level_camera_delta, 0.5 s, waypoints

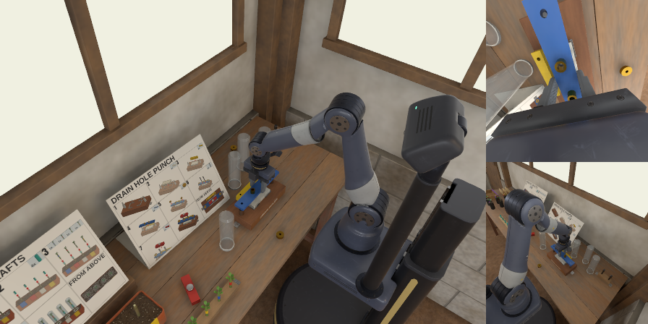R 79 1159 967, 0 100 0, 80 0 -61, 40. Base. Camera 1267, 1 73 69, 100 -2 0

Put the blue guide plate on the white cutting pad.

R500515500500500500490
